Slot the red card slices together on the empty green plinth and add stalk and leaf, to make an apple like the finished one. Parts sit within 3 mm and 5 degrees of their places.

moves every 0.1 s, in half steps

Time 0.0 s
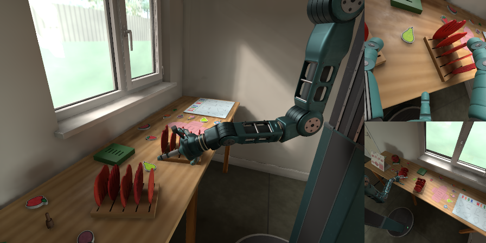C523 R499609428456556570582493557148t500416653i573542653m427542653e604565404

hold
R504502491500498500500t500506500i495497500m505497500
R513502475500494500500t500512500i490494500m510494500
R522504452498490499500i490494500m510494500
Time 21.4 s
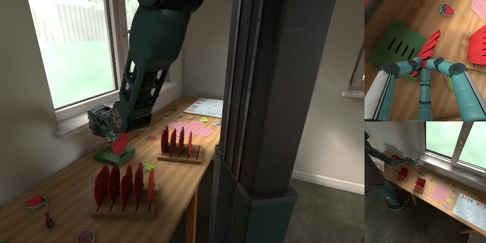C523 R421615469524577560593500463004t500486653i508505651m493504650e467553381

Rm499501500
Ri501501500
R498496500
R498484500
R500470500t500497500i503501500m497501500
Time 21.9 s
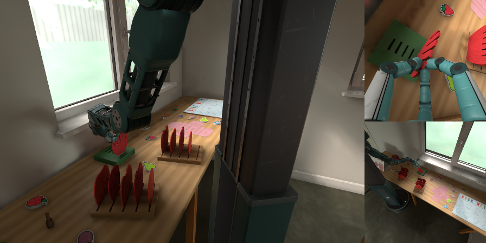C523 R421614469524577560593500463007t500485653i510505651m492505650e467553381

R500460500t500493500i507504501m492505501
R500454500t500494500i508504502m491505502
R500448500
R500446500i504502501
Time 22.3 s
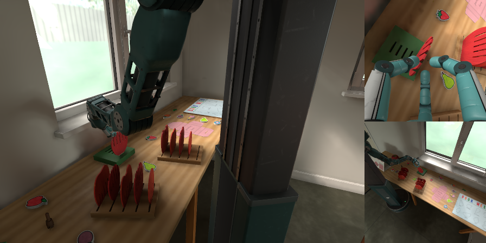C523 R421604469524577560593500463022t500479653i516509652m484509651e468554379

R500456500m498501501
R500468500
R500482500
hold
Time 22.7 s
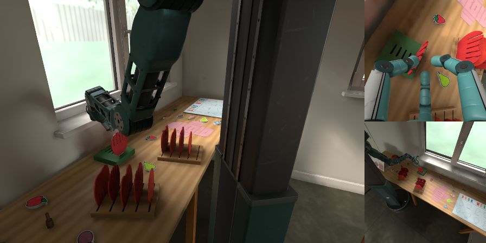C523 R421597469524577560593500463025t500479653i518510652m482510652e468554379

hold
hold
R519496504498500499500
R541492507493502497500
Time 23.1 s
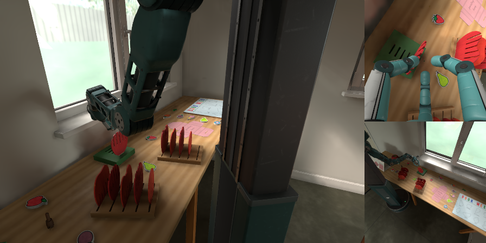C523 R424597470524577559593499463025t500479653i518510652m482510652e469554379

R566488511488504494500
R584482516486504493500
R596480517482504492500
R604482515480502492500
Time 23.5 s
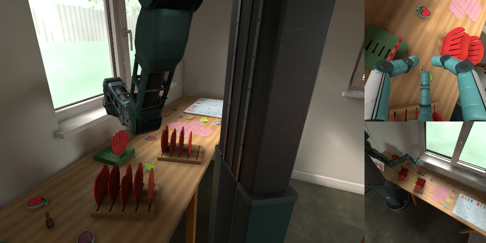C523 R441593472529582549592490462025t500479653i518510652m482510652e474555382

R608486514480500494500
R609490512481498498500
R609496510480498501500
R610504507480496503500
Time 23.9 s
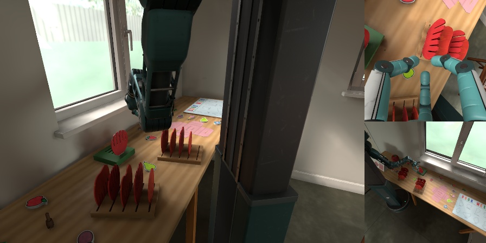C523 R464592475529588538592484465025t500479653i518510652m482510652e483555386

R609512510483492506500
R607522510488490509500
R604532513491488514500
R602538513493488516500
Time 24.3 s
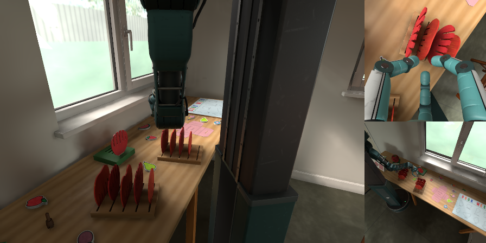C523 R486597477519593532596489474025t500479653i518511652m482510652e493555389

R593540513497488515500
R581540512501488514500
R560534509503490512500
R541522507504494509500
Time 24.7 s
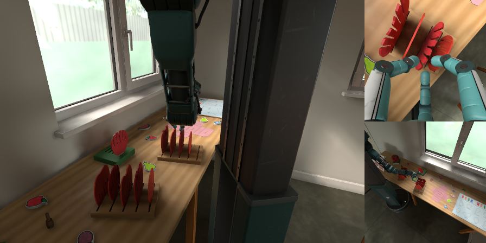C523 R501605480507594533598499481025t500479653i518511652m482510652e503553392

R519510504
R506504501
hold
hold
R500518500
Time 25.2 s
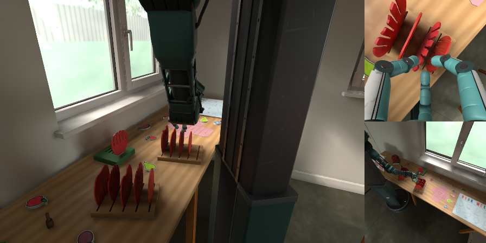C523 R503606480506594534598500482025t500479653i518511652m482510652e504552392

R500536500
R500542500
R500536500
R500522500500498498500
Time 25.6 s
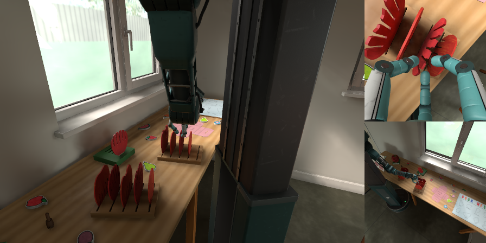C523 R503613480506594534598500482025t500479653i518511652m482510652e504552393

R500508500
R500500500500500500500
Rt500503500i498499500m502499500
Rt500505500i496498500m504498500
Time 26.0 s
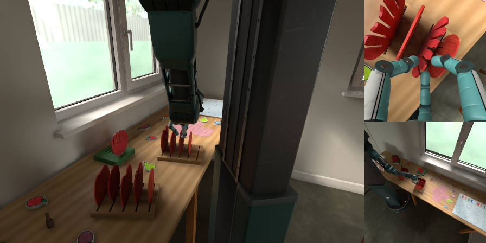C523 R503615480507594534598500482025t500479653i518510652m482510652e504552393

Rt500505500
Rt500505500i496498500m504498500
Rt500505500i496498500m504498500
Rt500505500i496498500m504498500
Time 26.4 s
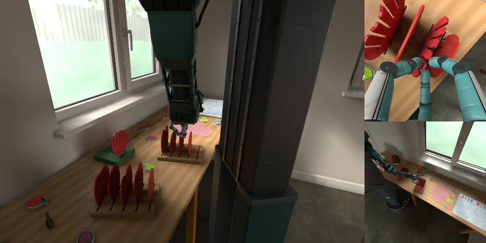C523 R503615480507594534598500482014t500486653i514508652m487508652e504552393

Rt500505500i496498500m504497500
Rt500505500i496497500m504497500
Rt500500499i495497500m501500500
Rt500502499i498499499m502499499
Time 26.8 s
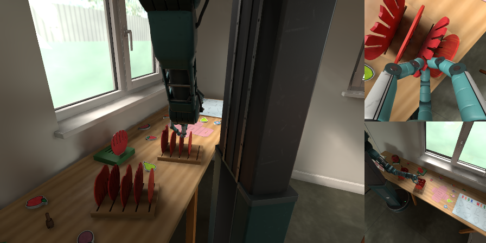C523 R503614480506594534598500482007t500489654i511506653m489506653e504552393

Rt500510495i490494493m511493493
Rt500518491i482490487m520488487
Rt500522487i476486482m525485482
Rt500522486i479488484m521487484
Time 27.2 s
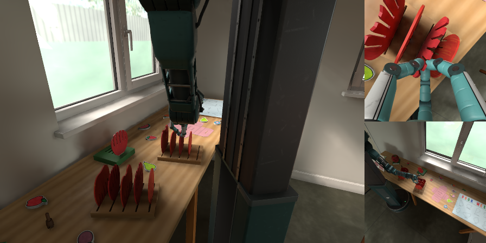C523 R503615480506594534598500482000t500489653i506504650m494504651e504552393

Ri481488486m520488485
Rt500522487i482489486m519488485
Ri482488486m519488485
R500496500i482488486m519488485
R500480500i482488486m518487485
R500460500i482488487m518487486
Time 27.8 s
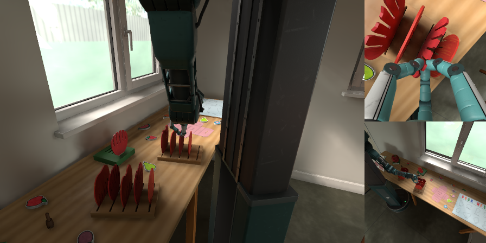C523 R503613480506594534598500482000t500489653i506504650m494504651e504552393

R500436500i482487487m518487486
R500420498i483487487m518487486
R500410500i483487487m518486486
R500408500i483487487m517486486
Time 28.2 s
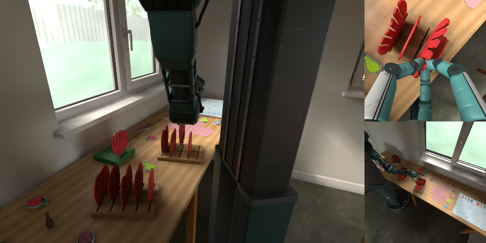C523 R503598480506594534598500482000t500489653i506504651m494504651e504552393

R498408500i483487487m517486486
R494412499i484487487m517486486
R470420495501502498500t500523486i484486486m517486486
R442430491503506495500i484486486m517485486
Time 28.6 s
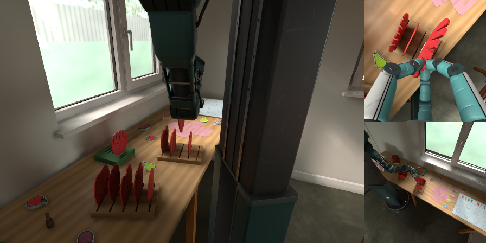C523 R500579480507594534598499482000t500489653i506504651m494504651e504550396

R414446485505508495500i484486487m517485486
R399458482507508496500i484486487m516485486
R394464484507508496500i485486487m516485486
R394466486506510499500i485486487m516485486
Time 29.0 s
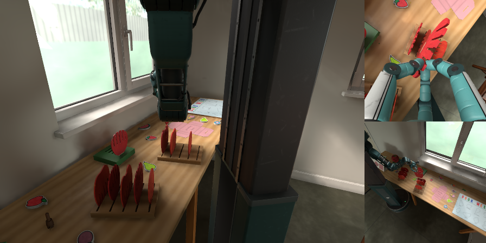C523 R481569476512592538597497476000t500489653i506504651m494504651e494551395

R395466489504510501500i485486487m516485486
R396464493503510503500i485485487m516484486
R396466495501508504500i485485488m515484487
R395466498499508502500i486485488m515484487
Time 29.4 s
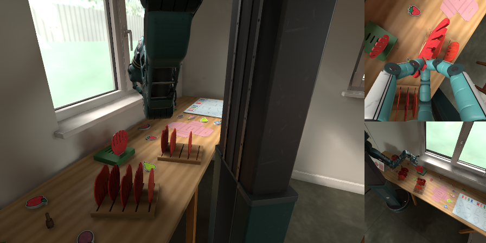C523 R459562474514591539595499469000t500489653i506504651m494504651e483549396

R393468498497508503500i486485488m515484487
R391468499495508503500i486485488m515484487
R391472499495506503500t500524485i486485488m515484487
R393472498494506501500i486485488m514484487
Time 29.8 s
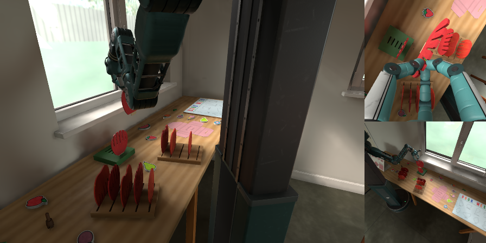C523 R437556474515593534593499464000t500489653i506504651m494504651e469542400

R401474496496506501500i487485488m514484487
R412476494496506501500i487485488m514484487
R433482493i487485488m514484487
R454488496498502500500i487485488m514484487
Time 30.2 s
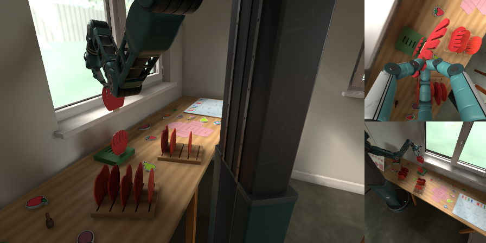C523 R418551472516594531592497460000t500489653i506504651m494504651e457533403

R477494497i487485489m514484488
R494496499i488485489m513484488
Ri488485489m513484488
Ri488485489m513483488
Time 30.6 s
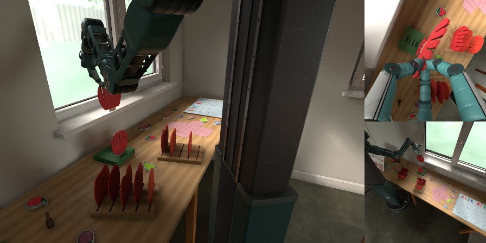C523 R415551472516594530591497460000t500489653i506504651m494504651e456531403

Ri488485489m513483488
Ri488485489m513483488
R500504500t500524484i489485489m512483488
R500516500i489484489m512483488e500516500
R502532500i489484489m512483488e500532500
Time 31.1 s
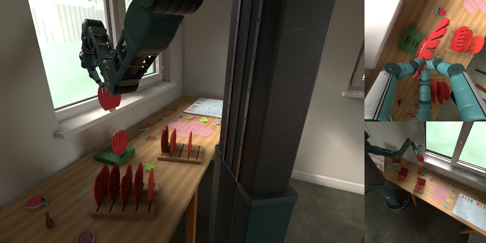C523 R415552472516594530591498460000t500489652i506504651m494504651e456533403

R502548500i489484490m512483489e500544500
R500552500i489484490m512483489e501546498
R500546500t500525484i490484490m511483489e500542500
R500540500i490484490m511483489e498540500
